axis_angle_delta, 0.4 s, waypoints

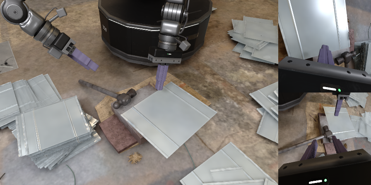R 349 -477 228, 30 60 -74, 87 14 46, 50. L 470 -267 139, 27 -30 -92, -18 -95 26, 0. Camera 927 -613 676, -61 35 -71, 48 87 1

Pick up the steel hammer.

right position: 0.0 1.3 -2.1; rotation: 0.54 0.10 -0.84 17.0
left position: 0.0 0.0 0.0; rotation: 0.56 0.70 0.45 1.0; gripper: 0.0
